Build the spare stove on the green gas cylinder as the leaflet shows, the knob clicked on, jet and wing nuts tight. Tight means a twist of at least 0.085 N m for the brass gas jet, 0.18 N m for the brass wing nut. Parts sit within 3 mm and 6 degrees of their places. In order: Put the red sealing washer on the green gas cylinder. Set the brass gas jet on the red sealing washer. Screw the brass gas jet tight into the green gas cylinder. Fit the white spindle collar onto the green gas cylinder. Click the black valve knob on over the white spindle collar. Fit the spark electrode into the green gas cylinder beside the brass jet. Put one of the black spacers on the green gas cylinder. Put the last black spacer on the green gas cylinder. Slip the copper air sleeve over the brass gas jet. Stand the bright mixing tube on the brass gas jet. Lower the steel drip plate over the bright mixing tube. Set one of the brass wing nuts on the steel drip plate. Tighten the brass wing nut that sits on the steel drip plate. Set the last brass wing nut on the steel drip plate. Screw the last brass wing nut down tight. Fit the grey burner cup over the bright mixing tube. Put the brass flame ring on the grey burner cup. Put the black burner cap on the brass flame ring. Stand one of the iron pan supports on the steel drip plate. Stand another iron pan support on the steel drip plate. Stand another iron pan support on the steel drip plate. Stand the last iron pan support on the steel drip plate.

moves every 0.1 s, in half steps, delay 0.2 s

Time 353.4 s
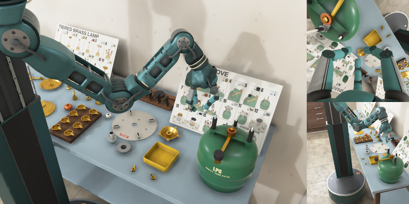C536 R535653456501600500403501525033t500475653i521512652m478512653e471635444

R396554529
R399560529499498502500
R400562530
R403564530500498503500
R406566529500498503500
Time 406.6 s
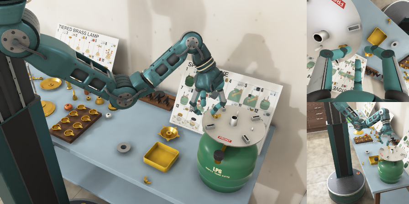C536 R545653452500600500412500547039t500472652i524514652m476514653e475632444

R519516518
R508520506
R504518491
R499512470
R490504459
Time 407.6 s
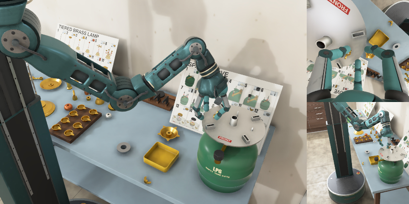C536 R545657449500600500412500547041t500469653i524514652m476514653e475632443

R509474494t500505499
R531476498
R544488514t500500499
R537504521t500499500
R519516518
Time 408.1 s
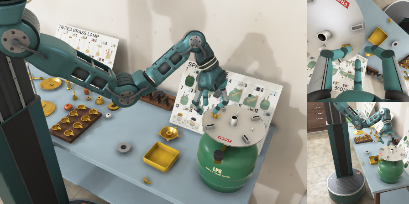C536 R547653453500600500412500547039t500473652i524514652m476514653e476630445

R508520506
R503518492
R498512472
R490504459
R471500468
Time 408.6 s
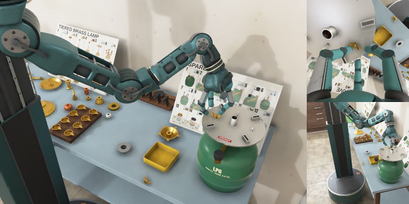C536 R551657454500600500412500547040t500472652i524514652m476514653e479627446

R456500486
R458500514
R473498535
R492486519
R509474494t500504499
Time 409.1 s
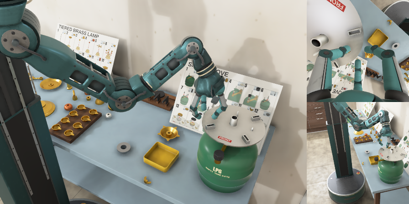C536 R544657451500600500412500547042t500469653i524514652m476514653e474633443

R531476498t500503499
R543488516t500501500
R535504523
R521516519t500499500
R508520506
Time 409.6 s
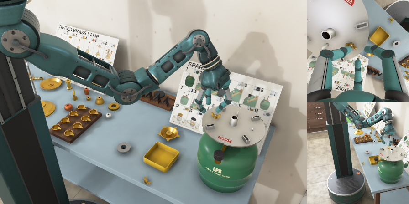C536 R549653454500600500412500547039t500472652i524514652m476514653e478628445

R504518491
R496512470
R490504459
R471500468
R456500486
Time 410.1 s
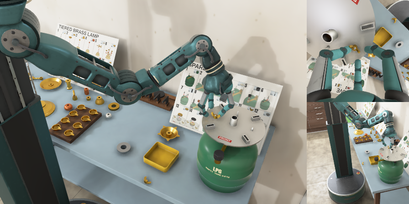C536 R551657452500600500412500547040t500472652i524514652m476514653e478628445

R458500517
R473498535t500503500
R493486517
R506474492t500505499
R508478486
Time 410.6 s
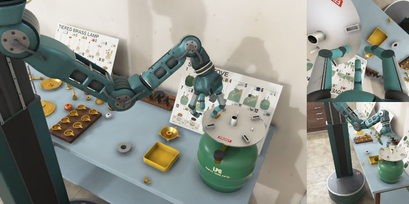C536 R543657453500600500412500547041t500469653i524514652m476514653e473633444

Rt500500499
R500500497t500499500
hold
R503500502
R522496513
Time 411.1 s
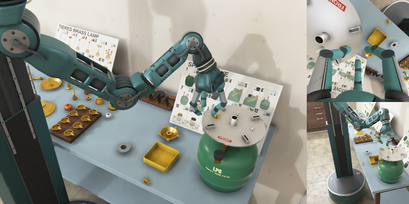C536 R544653451500600500412500547039t500472652i524514652m476514653e475632444

R540496523
R537504524
R522516518
R508520506
R501518491
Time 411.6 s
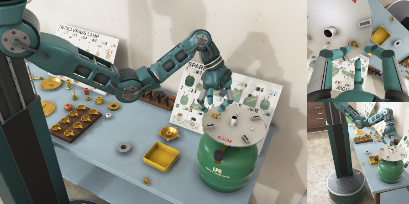C536 R551654455499600500412500547040t500472652i524514652m476514653e479626446

R496512470
R490504459
R471502468
R456500486
R460500516
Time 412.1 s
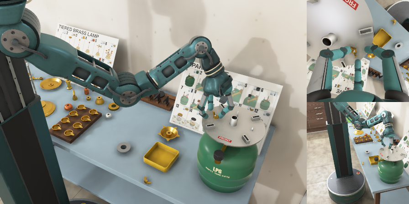C536 R550657450500600500412500547040t500471653i524514652m476514653e478629444

R473496535
R492484519t500504499
R509474494
R531478498t500503499
R543490516t500501500
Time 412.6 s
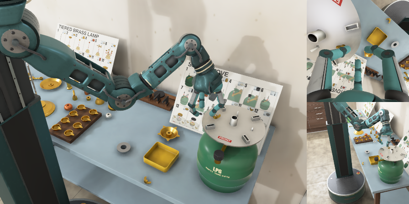C536 R543655452500600500412500547040t500471653i524514652m476514653e473633445

R535504523t500499500
R522514518
R508520506
R503518492
R502512480
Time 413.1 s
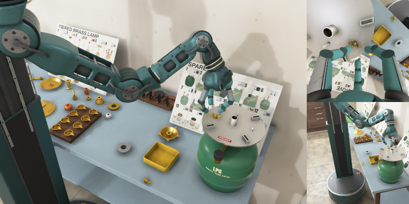C536 R551655456500600500412500547040t500472652i524514652m476514653e479626446

R500504473
R492502473
R484500474
R477500481
R473500490
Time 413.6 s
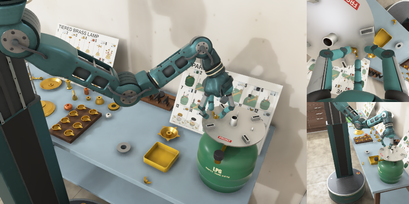C536 R551658450500600500412500547040t500472652i524514652m476514653e478628444

R476500495t500501500
R484500501t500502500
R489500505t500503500
Rt500504499
R497500505t500505499
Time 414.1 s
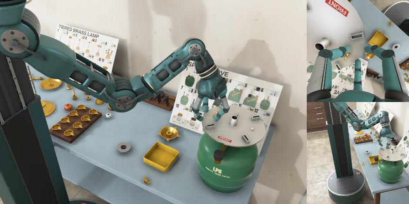C536 R545658448500600500412500547042t500468653i524514652m476514653e474633442

Rt500506498
Rt500506498
Rt500506498
Rt500506498
Rt500506498
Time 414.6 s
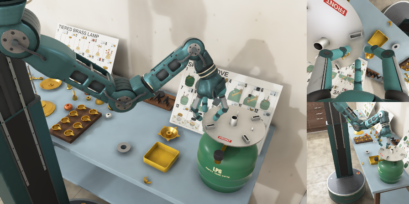C536 R545658448500600500412500547041t500470653i524514652m476514653e474633442

Rt500506498
Rt500506498
hold
Rt500506498
Rt500503499i498499500m503498500
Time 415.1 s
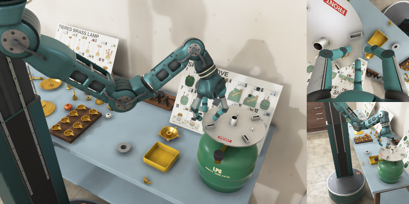C536 R545658448500600500412500547040t500471652i524514652m476514653e474633442

R504498501t500501500i496497500m505497500
R510496500t500500501
R508488499t500499500i496497500m505497500
R504480501500498500500t500501499i499499499m502499499
R507478500500488500500t500511496i489493495m512493494
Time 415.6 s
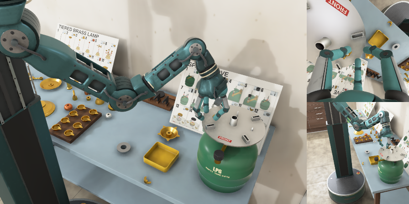C536 R546657448500600500412500547034t500471653i521512653m480512653e475632442

R512478501500478500500t500502500i498499500m501499500
R523486502501470498500t500503501
R533496501501464498500t500501502
R535506503500464500500
R534508504500470500500t500505498i493496497m507496497
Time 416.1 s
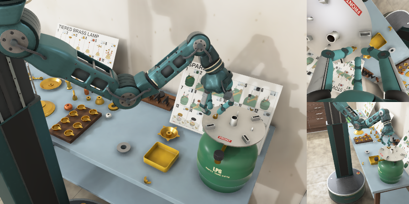C536 R550652449500600500405500530025t500476652i517510652m484509652e478629442

R520506502t500514493i481489489m519489489
R506500499501496498500t500501500i501501500m499501500
Ri507504503m493504503
hold
R500500500
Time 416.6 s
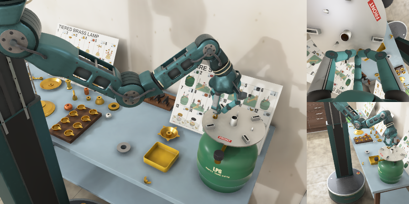C536 R556654449500600500401500513008t500485650i510506648m491505649e481626440

hold
hold
R499500502500496500500
R499500502500492500500
R500508500
R500516500
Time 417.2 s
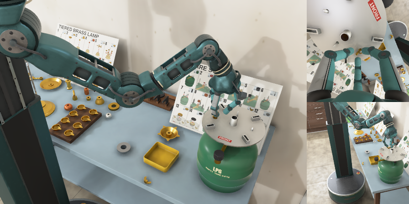C536 R556654449500600500401500512023t500480652i517510652m483510652e480626440

R500520500
R500518500500502500500
R498510499500516500500
R500504497500528500500
R500500497500534500500
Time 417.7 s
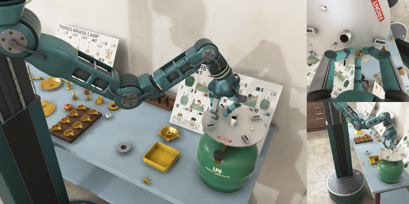C536 R556657449500600500401500510023t500480652i517510652m483510652e479628439

R500500497500536500500
R500500497500536500500
R500500497500536500500i500500501
R498500499500536500500
R498500499499534502500m502499500
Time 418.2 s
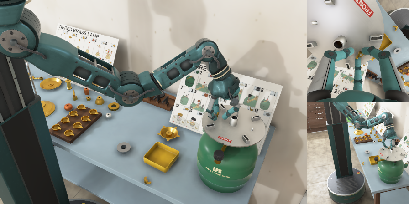C536 R555658448500600500408500540024t500480652i517510652m481511653e480626442

R498500499499534502500
R498500499500536500500m503498499
R498500499500536500500
R498500499500536500500
R498500499500536500500m504498499
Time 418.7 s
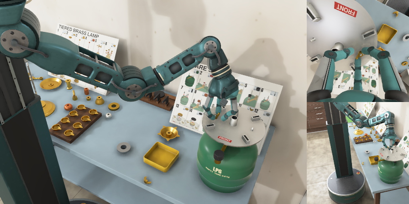C536 R555658448500600500426500568025t500480652i517510653m481511653e482623444

R498500499500536500500m504497498
R498500499499536502500
R498500499499536502500i500500499m505497497
R498502499500534500500
R500500500500536500500m506496497
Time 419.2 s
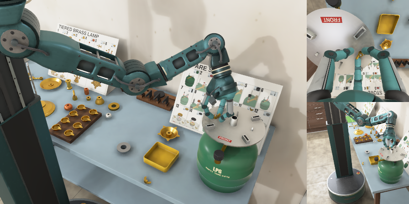C536 R554658447500600500453500588025t500480652i517510653m480511653e485618446

R500500500500536500500
R500500500500534500500m507496497
R500500500500522500500m508496497
hold
Ri501500501m509495497
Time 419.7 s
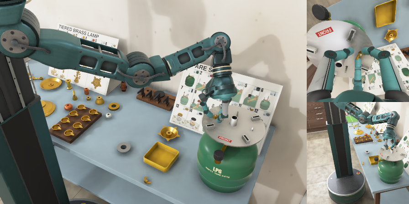C536 R553658447500600500483500599025t500480652i517510652m480511653e488612447

hold
hold
R503500500500486500500t500498501i503501501m508495497
R504500501500470500500t500498500
R504502501500464500500
R503498500500466500500i502501500m506496497
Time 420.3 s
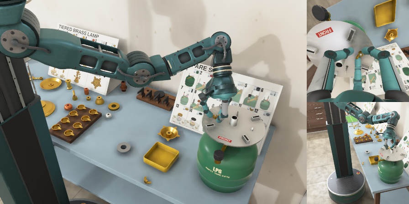C536 R554658447500600500479500598025t500479653i518510653m482511653e488612447

R500484500500480500500i502501500
R497472498501492498500m503498497
R486470492501490496500i499500500m502499498
R470478484500482493500m496502501
R444486472500478490500m494503503
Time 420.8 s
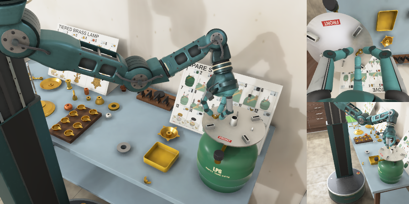C536 R554654447501600500459500591023t500478652i520512653m488507650e486616446

R421494466500476493500
R403508463499476494500
R393520464500480497500m498501501
R394540469498484503500
R403558478497488508500
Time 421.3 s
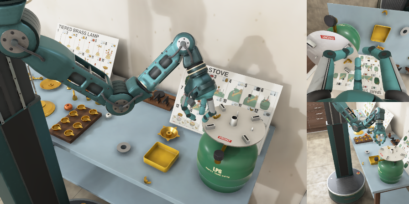C536 R535652439509600501441504580026t500478652i519511653m482510652e472635441

R416578490499496509500
R429592496500504510500
R439600496500512510500
R444604492500518507500
R448604490499522504500
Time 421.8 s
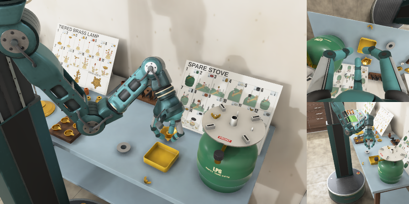C536 R511672435502600501437501578027t500478652i519511653m481511653e448651435

R450604487499526502500
R456598486500526500500
R460590487500526500500
R468578487500524500500
R476568488500520500500
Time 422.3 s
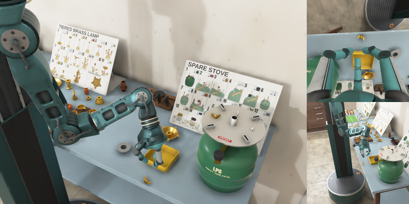C536 R497700432500600500456500590027t500478652i519511653m481511653e429658431

R486554492500518500500
R491540496500514500500
R496522499
hold
hold
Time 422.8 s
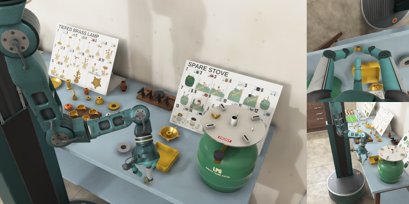C536 R492715430500600500472500596027t500478652i519511653m481511653e424658429

R500498500
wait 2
R500512500500506500500
R499524502498508499500
R499530502498506499500
R500530500
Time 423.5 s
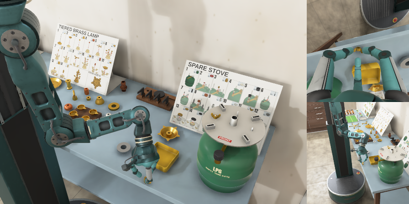C536 R492716430500600500474500596027t500478652i519511653m481511653e424658429

R500524500
R500516500
R500508500
hold
hold
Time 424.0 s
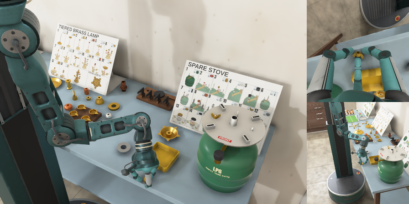C536 R492723430500600500476500597027t500478652i519511653m481511653e425658429

Rt500502501i497498500m503498500
Rt500504501i495497500m505497500
Rt500505500
Rt500506500i495497500m505497500
Rt500506500i495497500m505497500
Rt500505500i495497500m505497500
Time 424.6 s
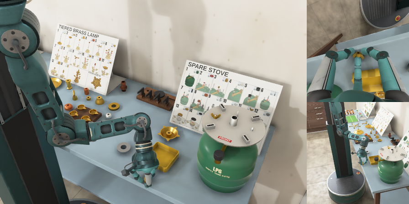C536 R492723430500600500476500597018t500482653i515509653m485508653e425658429

Rt500506499i494497499m506497499
R500502500t500503498i495497497m505497497
Rt500507496i490495494m510494494
Rt500510494i486492491m515492490
Rt500510495m515491491
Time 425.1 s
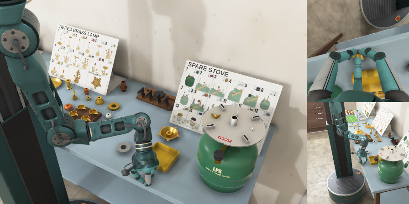C536 R492723430500600500476500597009t500487653i511507653m488507653e425658429

Rt500503499i491495495m511494494
Rt500501500i491495495m510495495
Ri490495495
Rt500502499i490495495m511494494
Ri490496495
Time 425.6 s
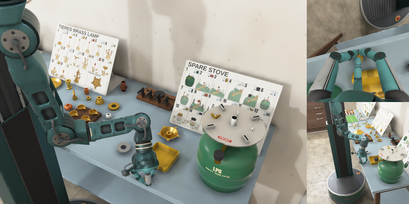C536 R492724430500600500476500597005t500491651i510506652m489506652e425658429

Ri490496495
Ri490496494m512494493
Ri490496494m512494493
Ri489496494m512495493
R500498503i489496495m511495494
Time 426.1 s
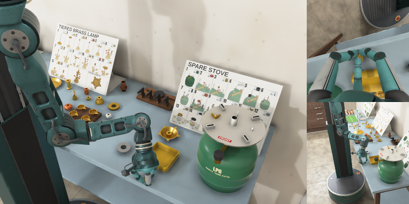C536 R492724430500600500476500597005t500491651i510506652m490506652e425658429

R503498507i489496495m511495494
R507498510i489497495m512495494
R508498513i489497494m512495493
R508498516i489497494m512495493
R508498516t500501499i489497494m512495493
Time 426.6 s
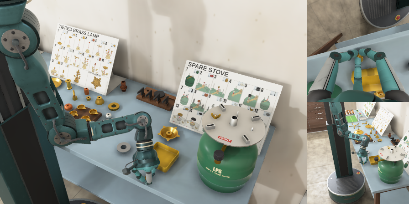C536 R493723432500600500476501597005t500491651i510506652m490506652e426658430

R508494513i489497494m512496494
R506492512i489497494m512496494
R506490509i489497495m512496494
R505488506i489497495m512496494
Rt500501500i489497495m512496494
